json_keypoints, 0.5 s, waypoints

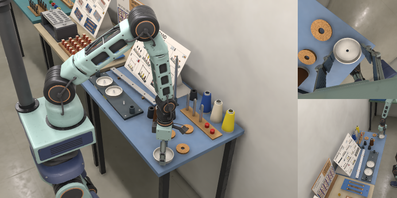R 385 -125 24, 0 0 -100, -60 -80 0, 87. Base. Camera -187 -1024 1151, 38 69 -62, 87 -49 0
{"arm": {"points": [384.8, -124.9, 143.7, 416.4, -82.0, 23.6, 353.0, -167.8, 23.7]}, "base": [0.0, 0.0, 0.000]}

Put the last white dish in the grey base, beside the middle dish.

{"arm": {"points": [383.7, 22.8, 196.5, 413.8, 63.3, 76.5, 353.7, -17.9, 76.5]}, "base": [0.0, -0.1, 0.000]}
